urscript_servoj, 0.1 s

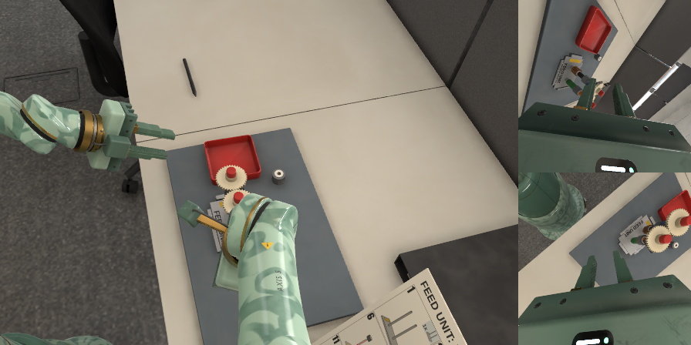R joints 59 30 -93 81 -116 62 -103, 422 -93 184, -5 35 -94, 71 68 21, 31. L joints 8 35 -49 99 -12 -38 -3, 450 159 193, 81 -25 -53, 57 13 81, 32. Torso joints 504. Camera 264 -371 866, 35 46 -81, 82 -57 3
servoj([1.0314, 0.5181, -1.6244, 1.4123, -2.0304, 1.0837, -1.8045]) # right
rq_move(183) # right
servoj([0.1462, 0.6057, -0.8587, 1.7312, -0.2022, -0.6665, -0.0449]) # left
rq_move(182) # left
set_torso([0.504])

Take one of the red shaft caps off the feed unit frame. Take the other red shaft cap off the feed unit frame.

servoj([0.9812, 0.5357, -1.5486, 1.4062, -1.9958, 1.0307, -1.6716]) # right
servoj([0.1804, 0.6370, -0.8895, 1.6345, -0.5382, -0.3611, -0.1539]) # left
